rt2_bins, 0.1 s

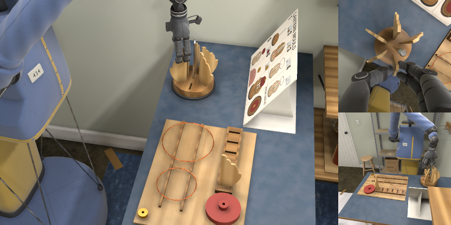R 592 257 164, 5 -6 -100, 49 -87 8, 8, tips 0 -15 176, 15 15 177, -15 16 177. Base. Camera 962 -1165 1353, -20 67 -71, 96 27 -1

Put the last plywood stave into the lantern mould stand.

0 128 127 140 129 128 122 235 128 128 128 128 128 128 128 128 128 128 128 128
